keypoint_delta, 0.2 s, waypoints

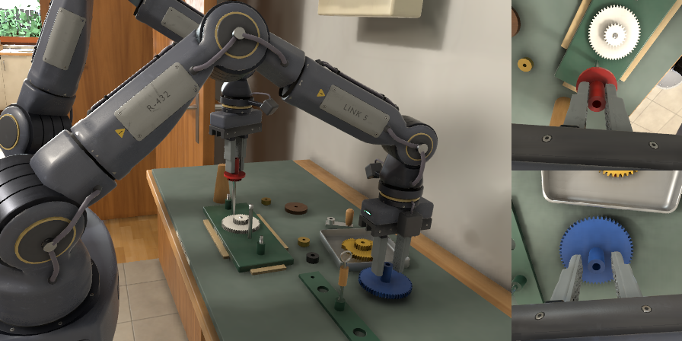R 246 389 671, 0 100 0, 94 0 34, 32. L -31 303 921, 0 100 0, -70 0 -71, 17. Base. Camera 1330, 2 32 95, 100 -5 0

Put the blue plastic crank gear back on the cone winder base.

R500512500500500500500500500 L500506500504500504496500496 B501501500
